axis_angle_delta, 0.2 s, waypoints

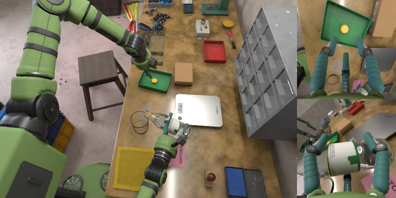R 459 346 805, 29 95 -8, 96 -29 2, 80. L 329 594 828, 19 28 -94, 79 53 32, 46. Camera 414 13 1507, -10 52 -85, 99 10 -5

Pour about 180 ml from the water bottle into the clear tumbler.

right position: 0.2 0.0 0.2; rotation: -0.16 -0.99 -0.01 10.1; gripper: 7.6
left position: 0.0 0.0 0.1
